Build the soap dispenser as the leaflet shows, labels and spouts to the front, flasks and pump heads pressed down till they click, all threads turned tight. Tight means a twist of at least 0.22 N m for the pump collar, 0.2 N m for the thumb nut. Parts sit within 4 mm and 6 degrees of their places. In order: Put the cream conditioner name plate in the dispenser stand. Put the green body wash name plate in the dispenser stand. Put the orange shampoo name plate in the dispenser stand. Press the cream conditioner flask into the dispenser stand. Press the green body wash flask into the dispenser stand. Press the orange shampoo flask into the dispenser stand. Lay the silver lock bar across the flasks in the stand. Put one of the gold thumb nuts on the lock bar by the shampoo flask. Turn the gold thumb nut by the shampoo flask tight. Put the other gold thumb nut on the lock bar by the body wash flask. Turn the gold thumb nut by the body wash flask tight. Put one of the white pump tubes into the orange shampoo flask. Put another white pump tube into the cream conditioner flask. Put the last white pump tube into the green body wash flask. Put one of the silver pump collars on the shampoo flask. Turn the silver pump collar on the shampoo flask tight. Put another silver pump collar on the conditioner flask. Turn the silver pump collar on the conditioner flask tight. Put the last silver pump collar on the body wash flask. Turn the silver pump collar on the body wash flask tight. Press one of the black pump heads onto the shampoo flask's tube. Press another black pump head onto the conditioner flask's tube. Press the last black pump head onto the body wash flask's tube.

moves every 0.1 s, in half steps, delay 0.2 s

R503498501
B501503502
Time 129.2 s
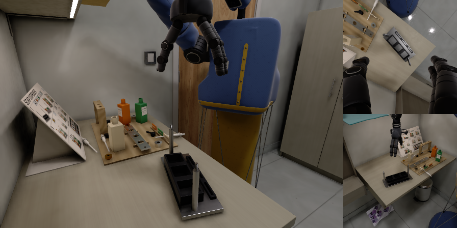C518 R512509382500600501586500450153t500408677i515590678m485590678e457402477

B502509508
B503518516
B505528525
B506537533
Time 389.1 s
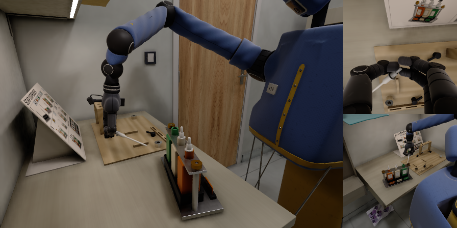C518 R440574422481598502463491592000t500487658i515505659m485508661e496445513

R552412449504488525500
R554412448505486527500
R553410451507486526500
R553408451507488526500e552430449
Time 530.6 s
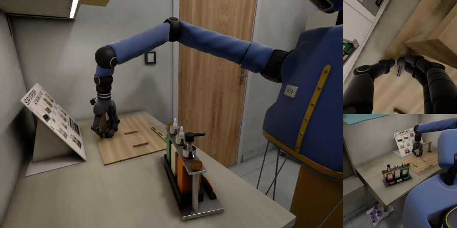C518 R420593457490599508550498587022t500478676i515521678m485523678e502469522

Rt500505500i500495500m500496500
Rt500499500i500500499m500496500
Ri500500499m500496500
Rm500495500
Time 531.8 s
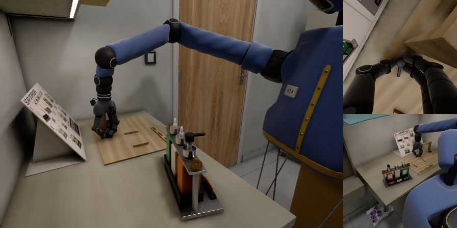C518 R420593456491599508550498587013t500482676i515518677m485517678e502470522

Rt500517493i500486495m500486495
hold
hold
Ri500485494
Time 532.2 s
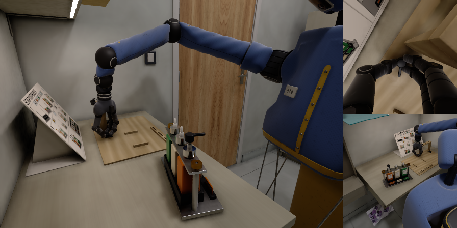C518 R420592456490599508550498587011t500483675i515518678m485515678e502470522

hold
hold
hold
R504494498
hold
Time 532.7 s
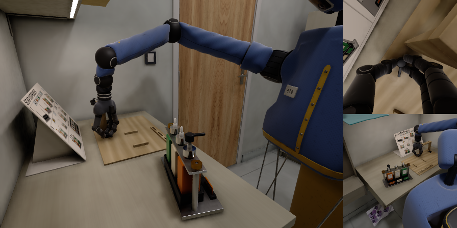C518 R420592457490599508550498587011t500483676i515518677m485515678e502470522

hold
hold
Rt500508497i500492497m500494498
Rt500501500i500499500m500499500
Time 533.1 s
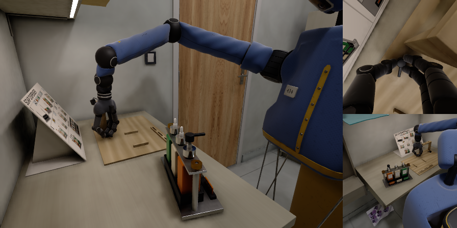C518 R420592456490599508550498587011t500483676i515518677m485514677e502469522

Rt500499500i500502500m500501500
Rt500498500i500503500m500502500
R502498499t500497499i500504499m500503499
R502500499t500494500i500506500m500508500
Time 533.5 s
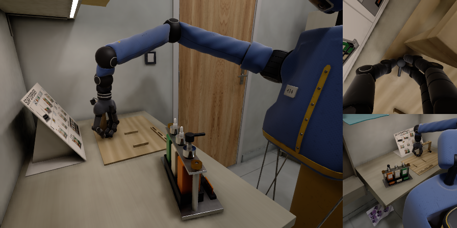C518 R420592456490599508550498587016t500480676i515520678m485517678e502469522

R502502499t500493500i500507500m500510500
Rt500495501i500503501m500507501
Rm500503500
hold
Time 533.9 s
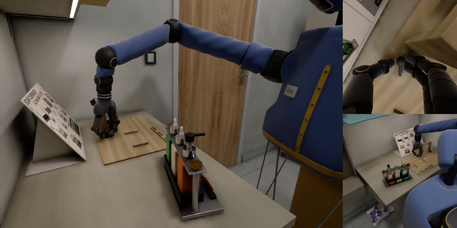C518 R420593456490599508550498587030t500473676i515526678m485525678e502470522

hold
Rt500509500i500492500m500492500
Rt500503499i500498499m500498499
Rt500511496i500491497m500491497
Rt500520491i500484494m500483494
Rt500527488i500478492m500479492
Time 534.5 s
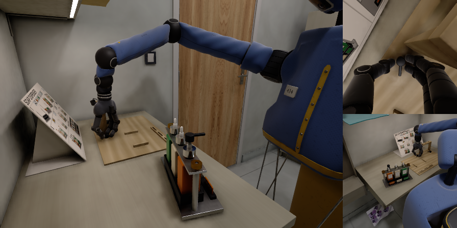C518 R420593457490599508550498587021t500478676i515521678m485522678e502470522

Rt500523490m500483494
Ri500479492
hold
hold
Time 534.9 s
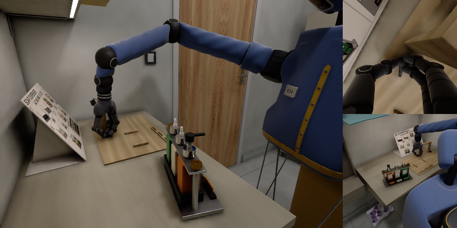C518 R420593457490599508550498587011t500484674i515519677m485515676e502470522

R504488498t500521490
R508478494500498500500
R520470482500496500500
R537468467500492500500
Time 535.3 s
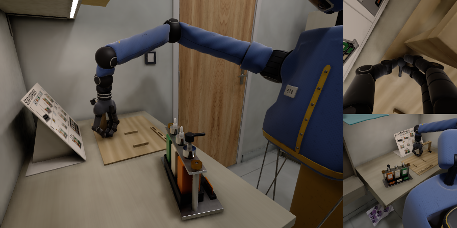C518 R420591456490599508549498587011t500483674i515519677m485515676e503469523

R558462447500488500500
R574458431499484498500
R581454423499480498500e507468483
R581454423499480498500e507466478
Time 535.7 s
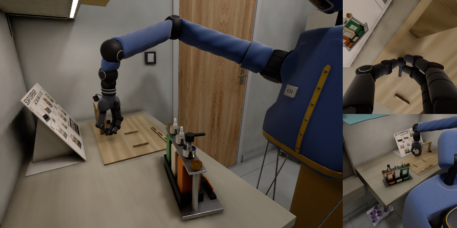C518 R431584446490599506542498591011t500483674i515519677m485515676e505464522

R579454424501480497500
R582452424501478497500
R580452425499478498500
R579450424499478498500
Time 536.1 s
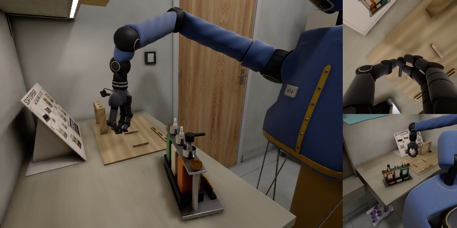C518 R448574429489599505527498596011t500483674i515519677m485515676e506455517

R579448424499476498500e508466468
R580448425499476498500e509464466
R579446428499476498500e511464465
R580448425499476498500e510466463
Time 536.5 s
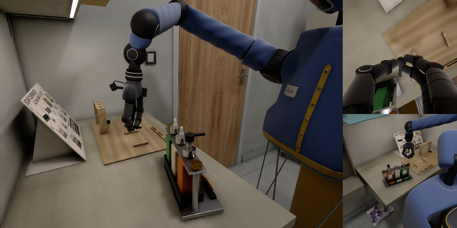C518 R465563413488599503510499599011t500483674i515519677m485515676e509447511

R581448427499474498500t500520491e511466460
R583450426499474498500e512466459
R584450428500474500500
R585452430500472500500
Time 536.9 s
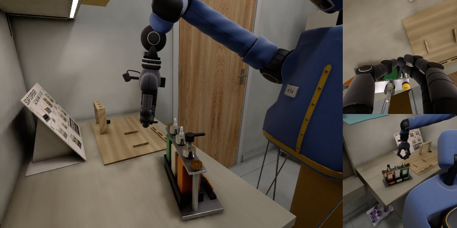C518 R482553398488599500491499600011t500483674i515519677m485515676e512438501

R588456430500472500500
R587462433500474500500
R573476445502478499500
R553486460502482499500e507484467
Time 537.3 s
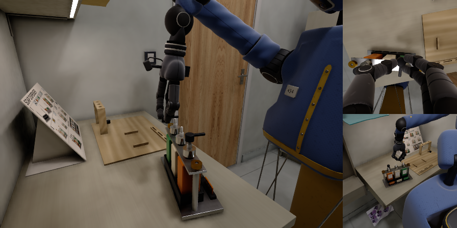C518 R500544383487599498471498596011t500483674i515519677m485515676e515431490

R531500477e500496484
R514510492499496498500e494508497
hold
hold
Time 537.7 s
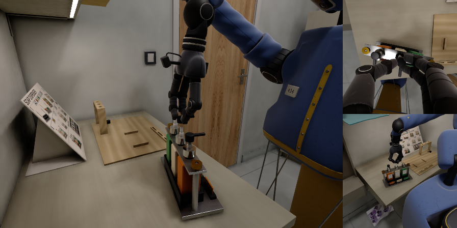C518 R508543378487599498463497593011t500483674i515519677m485515676e516429485

hold
hold
R503498496
hold
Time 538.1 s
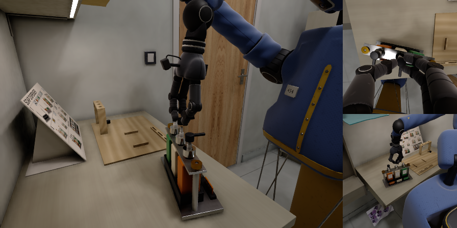C518 R508544378488599497463498593011t500483674i515519677m485515676e516429485

R501500497
hold
Ri500478491
R504498498
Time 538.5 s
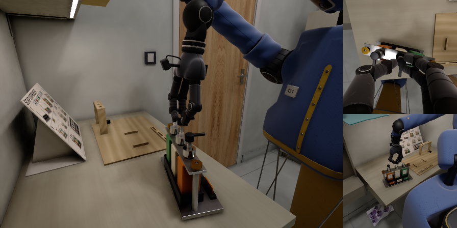C518 R508544377488599497463498593011t500483674i515519677m485515676e516429485

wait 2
R503500496504506503500e507490483
R504502495509512504500e516476466
R506502494509514504500e522470456
R505502497509512504500e522472461
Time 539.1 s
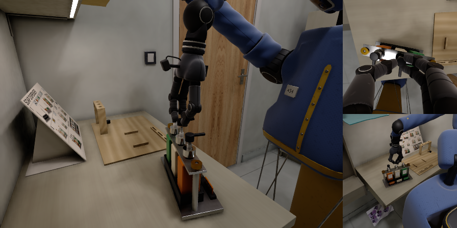C518 R508545377486599501467495594011t500483675i515519677m485515676e518426481

R502504499
R502510499503502501500
R500510500
R502508499
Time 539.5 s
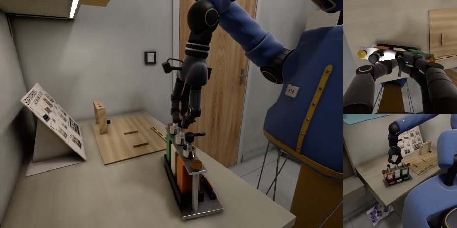C518 R508546377485599506472490596011t500483675i515519677m485515676e520423475

R504506498
R504506498
hold
R502498499
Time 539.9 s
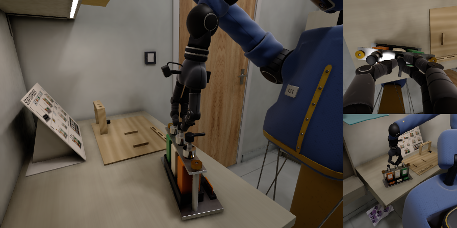C518 R508548377485599506472490596011t500483675i515519677m485515676e519424475

hold
hold
hold
hold
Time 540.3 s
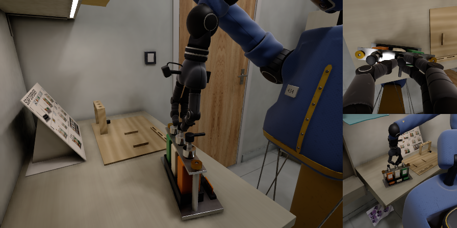C518 R508548377485599506472490596011t500483675i515518677m485515676e519424475

hold
R504504498
R504508498
R504514498
R502518499
R502518499t500522490i500481493
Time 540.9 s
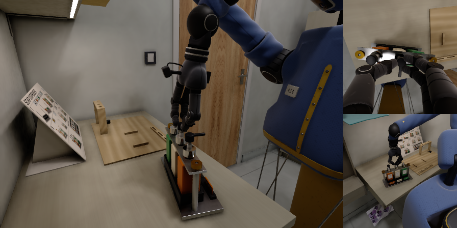C518 R508548377485599506473490596011t500483674i515519677m485515675e519424475

hold
R501508497
R502500499
R502496499
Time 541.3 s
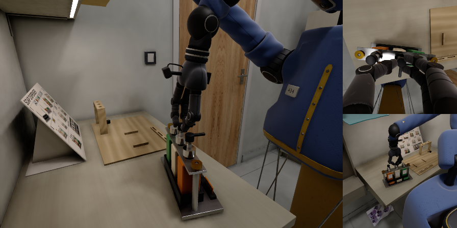C518 R508548377485599506472490596011t500483674i515519677m485515675e519424475

R502494499
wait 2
Rt500511495i500490496m500492497
R504496498t500500499i500499500m500499500
R504492498t500499500i500501500m500501500
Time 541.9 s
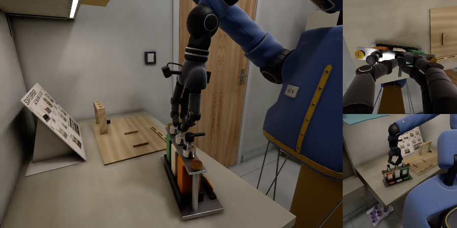C518 R508548377485599506472490596012t500483675i515519677m485515676e519424475

R503488496t500498500i500503500m500503500
R503476496t500497500i500504500m500504500
R502468499t500494500i500505500m500506500
R497466506500504500500t500494501m500507501
R489470517498512501500t500495501i500503500m500506501
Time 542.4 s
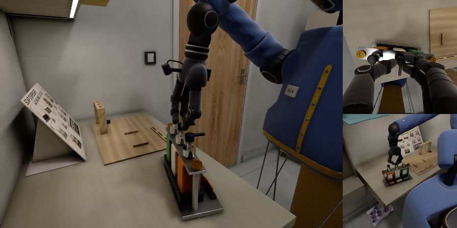C518 R508545377485599506472490596019t500479675i515522678m485519676e521422476

R471484538494524501500t500497501m500504501
R453500561491536500500t500498501e487520577
R439516580488546499500t500498501e482532594
R434524588487552500500e480544602
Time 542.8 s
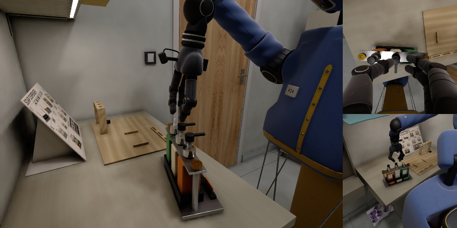C518 R503540383485599504485493599030t500474676i515526678m485525677e521423487

R432528589487552500500e482550602
R432530589487554500500m500501501e486554601
R433532590488554499500e490554596
R433532590488552499500e495554593
